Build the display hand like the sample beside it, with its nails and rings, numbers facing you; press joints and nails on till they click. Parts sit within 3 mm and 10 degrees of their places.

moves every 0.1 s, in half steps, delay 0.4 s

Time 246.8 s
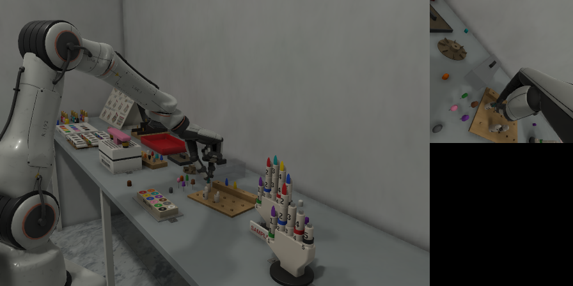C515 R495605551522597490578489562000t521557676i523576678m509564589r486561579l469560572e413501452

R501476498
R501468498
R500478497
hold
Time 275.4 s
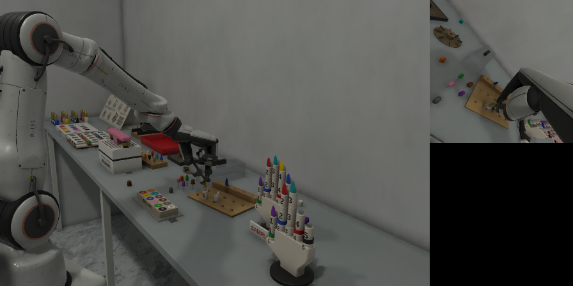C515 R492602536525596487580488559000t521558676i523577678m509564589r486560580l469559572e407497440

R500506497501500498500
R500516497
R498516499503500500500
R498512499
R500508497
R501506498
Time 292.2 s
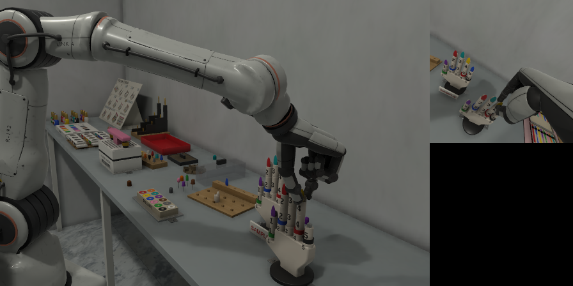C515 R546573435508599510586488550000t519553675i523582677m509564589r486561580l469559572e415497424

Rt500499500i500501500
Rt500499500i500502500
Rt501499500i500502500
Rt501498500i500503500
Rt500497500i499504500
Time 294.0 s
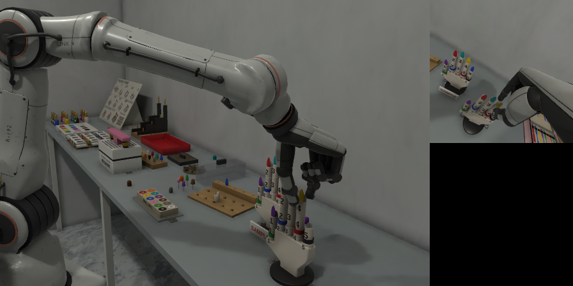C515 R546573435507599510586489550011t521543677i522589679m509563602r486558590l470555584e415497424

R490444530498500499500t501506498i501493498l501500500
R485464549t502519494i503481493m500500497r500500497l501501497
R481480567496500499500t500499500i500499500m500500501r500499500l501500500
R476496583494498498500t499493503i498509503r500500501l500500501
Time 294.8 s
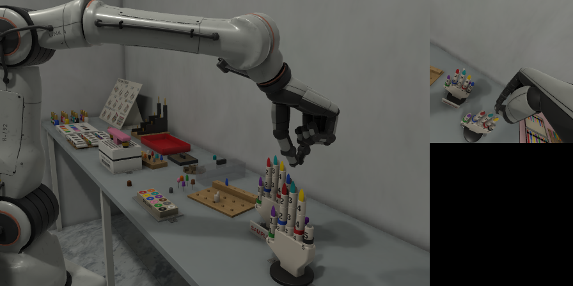C515 R543556445508599508586489550000t522557674i524574676m509562603r486557592l470556583e410496426

R461508629494496495500
R459514628494496495500
R460522623492496494500
R463534620492496494500
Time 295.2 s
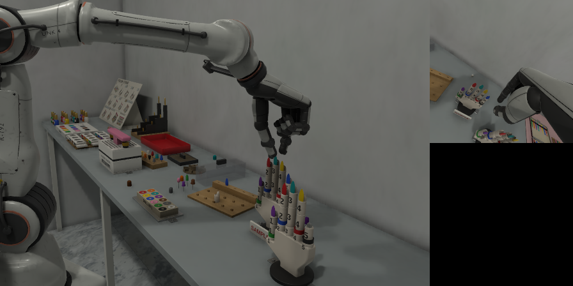C515 R536557469510599502585490552001t521550677i522583678m509562606r486557594l470556585e403496428

R465544617494498495500
R466554613495498496500
R466566610494496498500
R466572606494496498500
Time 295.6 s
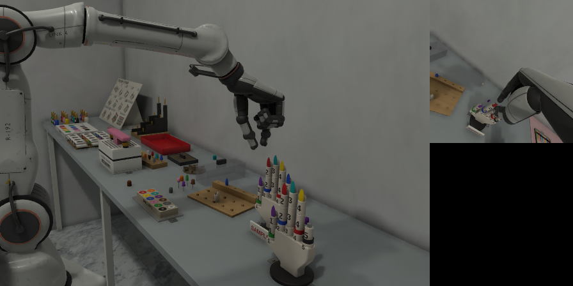C515 R528561497514599495583491555002t521549677i522583678m509562606r486557594l470556585e403496429

R468572604495498496500
R466570603496498495500
R468566597498498496500
R472562585498498499500
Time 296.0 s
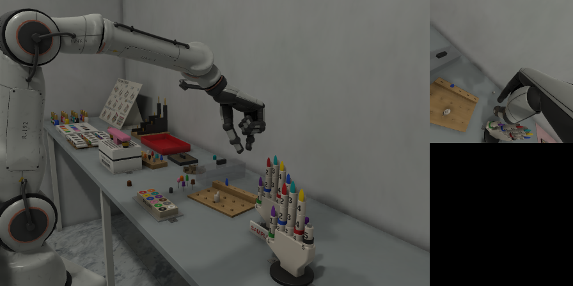C515 R520572522517598488582492557002t521549677i522583678m509562606r486557594l470556585e410497437

R481550564498498499500
R489540540
R494534518
R499522504
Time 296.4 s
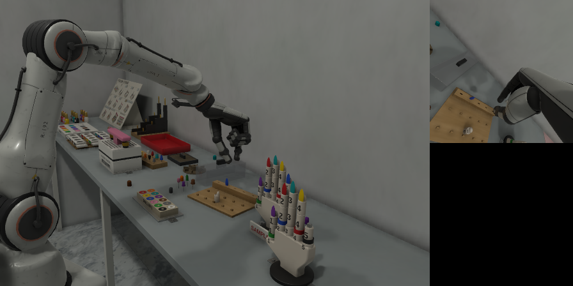C515 R514588545520597484581493558002t521549677i522583678m509562606r486557594l470556585e417501451

hold
hold
R501498496
hold
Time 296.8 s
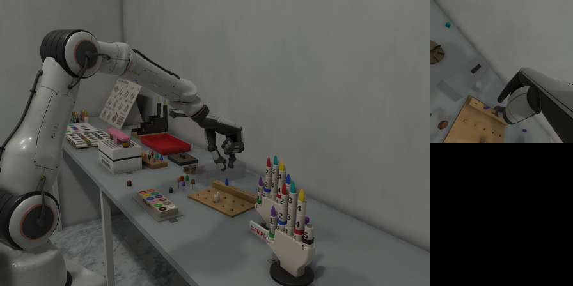C515 R510598555521596483580493559002t521549677i522583678m509562606r486557594l470556585e420505460

R500504497500504500500
R500514497500510500500
R498522499500512500500
R498522499501510498500
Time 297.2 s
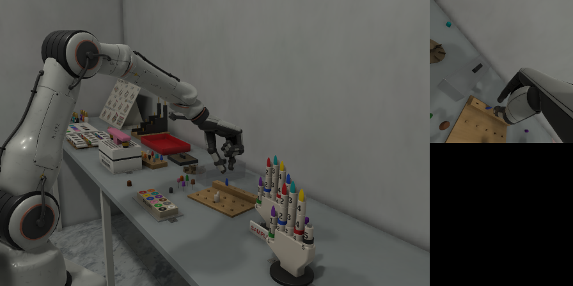C515 R511599555521596484580493559002t521549677i522583678m509562606r486557594l470556585e421505460

R500522497501508498500
R500524497
R498524499
R498516499
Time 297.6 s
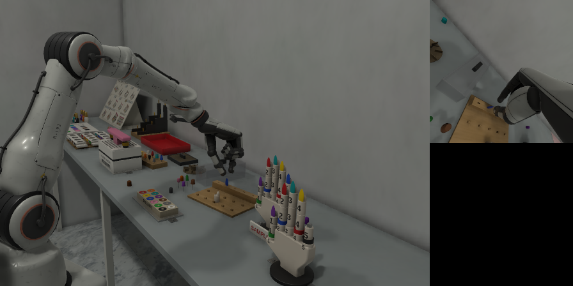C515 R511602555520596482584493554002t521549677i522583678m509562606r486557594l470556585e421506462

R500506497
R500500497
hold
Rt500503500i500498500
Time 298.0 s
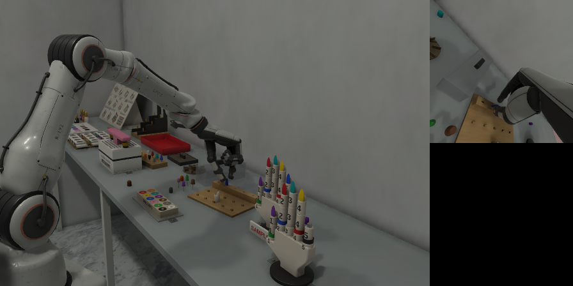C515 R511608555520596482586492551002t521549677i522583678m509562606r486557594l470556585e422507464

Rt500505500i500496500
Rt500505500i500496500
Rt500505500i501495500
Rt500504500i501495500
Rt500504500i501495500
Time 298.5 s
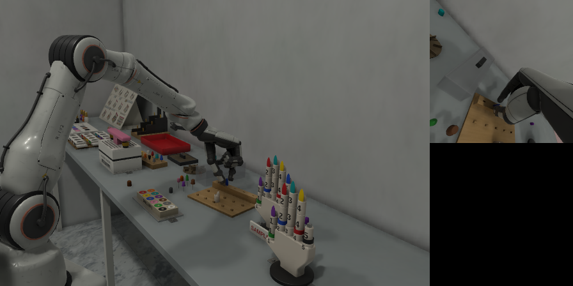C515 R511609555520596482585492551001t521550677i522582678m509562606r486557594l470556585e422507464

Rt500502499i500498499
Rt501506498i501495498m500500497r500500498l500500498
Rt501509497i501492497m500499495r500500496l501500496
Ri501492497r500500496
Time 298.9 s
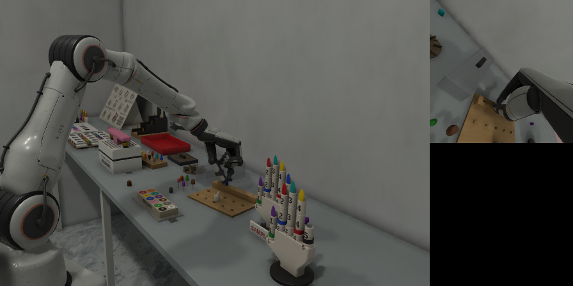C515 R511609555520596482585492551000t521555677i523577679m509562605r486557594l470556585e422507464

Ri501491497m500500495r500500496l501501496
Rm500500495r500500496l501501496
Rr499500496
Rm500500496r499501496l500501497
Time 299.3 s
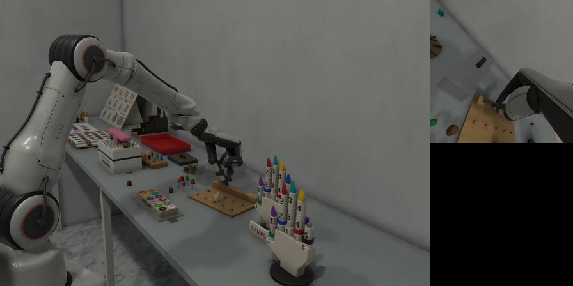C515 R511609555520596482585492551000t522557677i523576678m509562603r486557592l470556583e422507464

Rm500500496r500501496l500500497
R501498498m500500496r500501496l500501497
R501498496m500501496r500501497l500501497
R501498496
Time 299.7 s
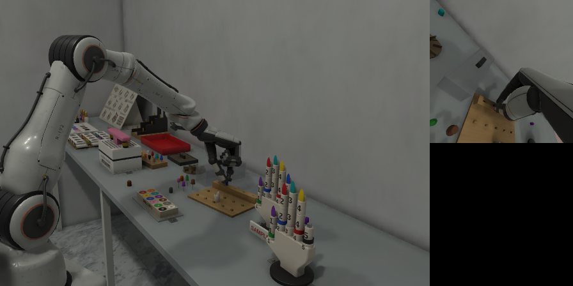C515 R511609555520596482585492551000t522557677i523576678m509561597r486557586l471557578e422507464

Rm500502498r499502498l500501498
hold
hold
R498484499m500500499r500502499
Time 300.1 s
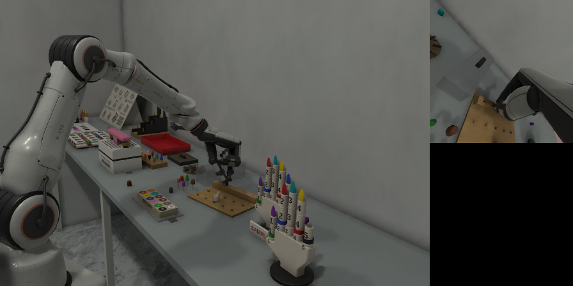C515 R511609555520596482585492551000t522557677i523576678m509562592r486558582l470558574e422507464

R500468497
R496454489500506500500
R492452481500516500500
R490460474500526500500
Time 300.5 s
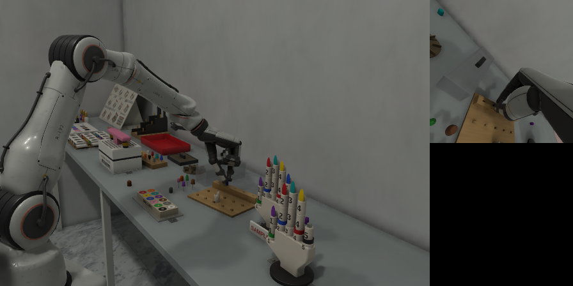C515 R511609555520596482585492551000t522557677i523576678m509564590r486560580l469559572e422507464

R489474469497534500500
R487484465497544500500
R485490461498550499500
R486494459500552500500
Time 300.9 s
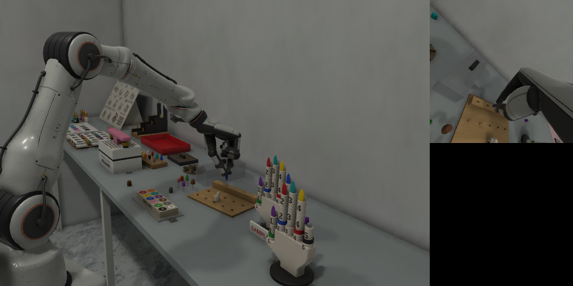C515 R510600553519596482588492546000t522557677i523576678m509564589r486561579l469559572e420505461

R486496459499554502500
R487496462496550502500
R485500463496544502500
R487512465497536500500
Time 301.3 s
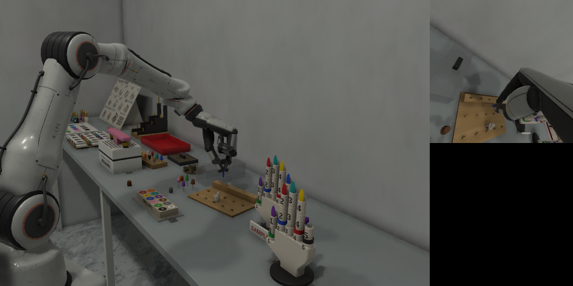C515 R507596545512597477598492517000t522557677i523576678m509564589r486561579l469559572e419506463

R490522470497526500500
R493528479497516500500
R496526489497508500500
R498516496
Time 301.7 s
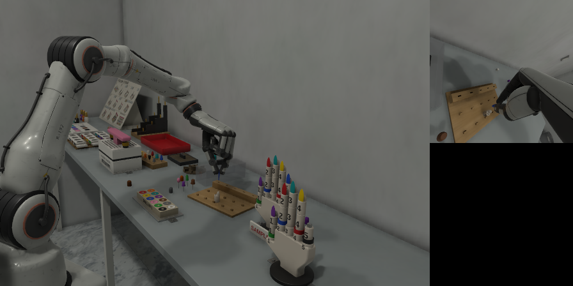C515 R503596537502597475598493480000t522557677i523576678m509564589r486561579l469559572e421508467

hold
R500498497
hold
R500500497
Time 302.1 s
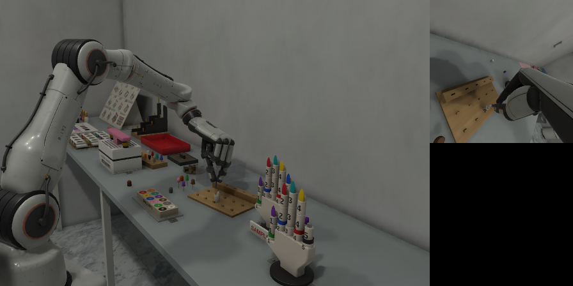C515 R501601532499597474594492467000t522557677i523576678m509564589r486561579l469559572e422510469

R497506498502500494500
R495512496503500490500
R495512496
R500512497
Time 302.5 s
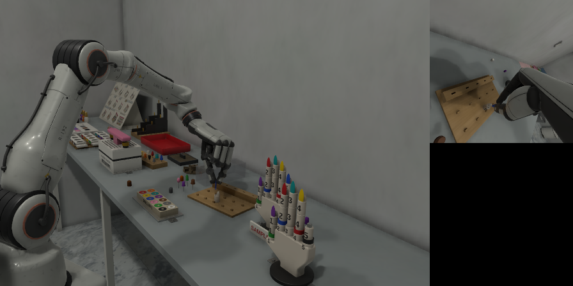C515 R501602532499596473594492467000t522557677i523576678m509564589r486561579l469559572e422510469

R501512498
R500508497
R500506497
R500504497
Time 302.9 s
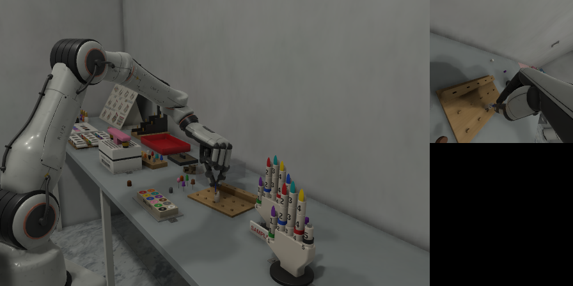C515 R501604532503597475594488467000t522557677i523576678m509564589r486561579l469559572e421509469

R501506498
hold
R500504497
hold
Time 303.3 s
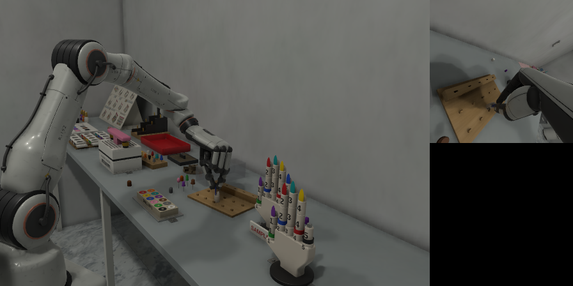C515 R501607532503597474594488467000t522557677i523576678m509564589r486561579l469559572e422510469

hold
R498498496
R498490496
R500480497
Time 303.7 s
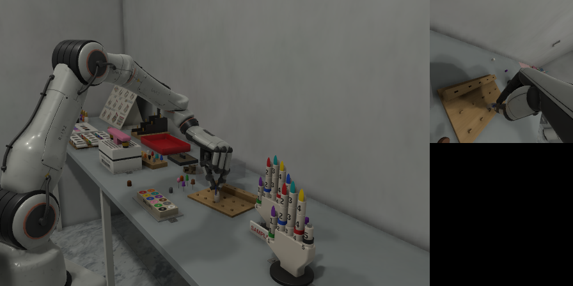C515 R501607532503597475594488467000t521557676i523576678m509564589r486561579l469559572e422510470

R500474497
R500482497
hold
hold
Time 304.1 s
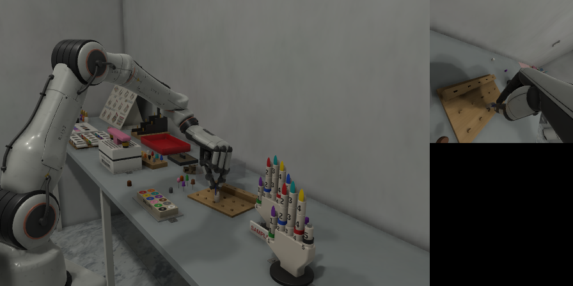C515 R501606532503597474594488467000t521557677i523576678m509564589r486561579l469559572e422510469

R500506497501502498500
R498514496502502497500
R500516497502502497500
R501510498
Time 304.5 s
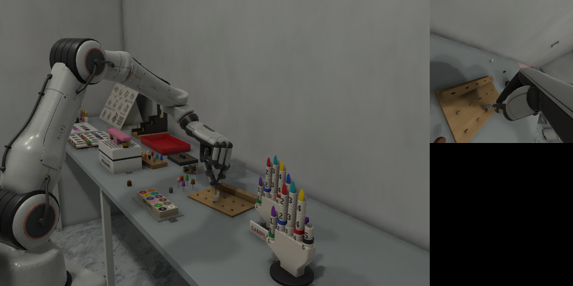C515 R501603532503597475594488467000t521557677i523576678m509564589r486561579l469559572e421509468

R500508497
R498506499
R498504499
R500506497
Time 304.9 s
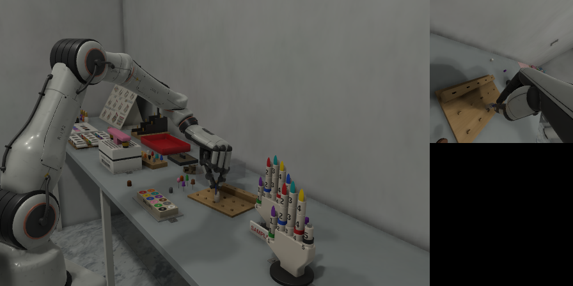C515 R501606532504597476593487466000t521557677i523576678m509564589r486561579l469559572e421509469

R500506497
hold
hold
R498498496
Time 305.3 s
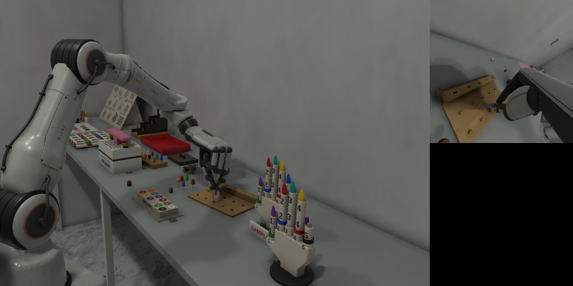C515 R501607532505597476593487466000t521557676i523576678m509564589r486561579l469559572e421509469

R498492496
R498490499
R498488499
R498496499
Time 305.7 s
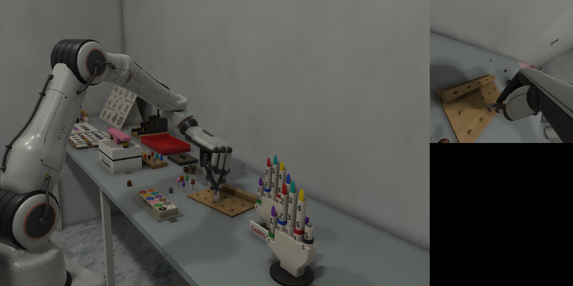C515 R501607532505597476593487466000t521557676i523576678m509564589r486561579l469559572e421509469

R500504497
R501508498
R500506497
R498506499
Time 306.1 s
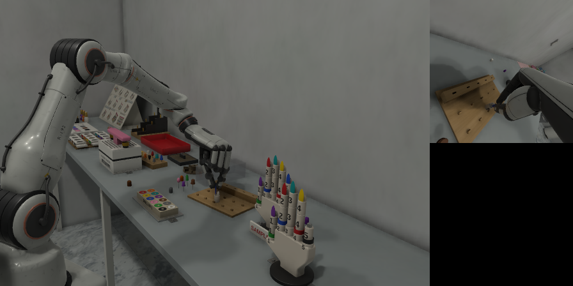C515 R501605532504597476593487466000t521557677i523576678m509564589r486561579l469559572e421509469

R498506499
hold
hold
R498498496
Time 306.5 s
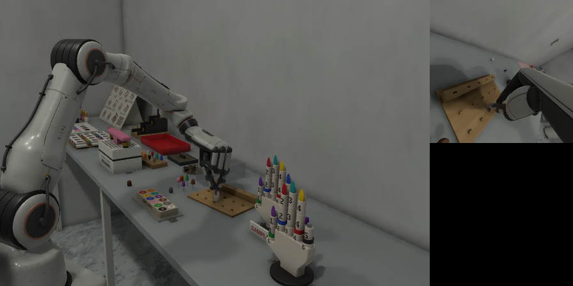C515 R501607532505597476593487466000t521557676i523576678m509564589r486561579l469559572e421509469

R498492496
R500488497
R500486497
R500494497
R500502497
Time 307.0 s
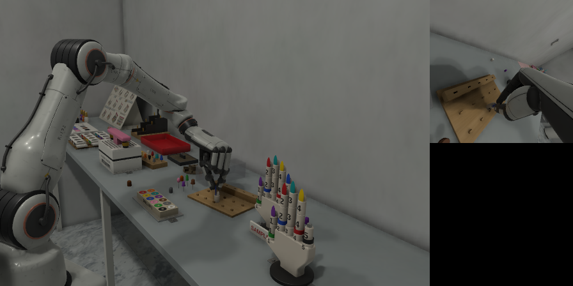C515 R501607532505597476593487466000t521557676i523576678m509564589r486561579l469559572e421509469

hold
hold
hold
R500500500
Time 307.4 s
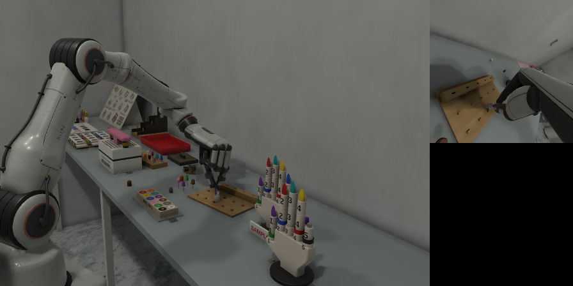C515 R501605532504597476593487466000t521557677i523576678m509564589r486561579l469559572e421509468

R502502501
R502502501
R500502500
hold
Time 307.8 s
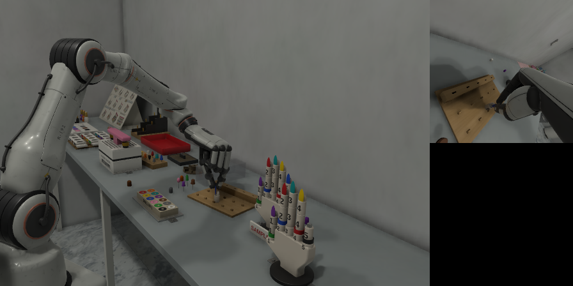C515 R501605531504597476593487466000t521557677i523576678m509564589r486561579l469559572e421509468

hold
R500498497
hold
hold
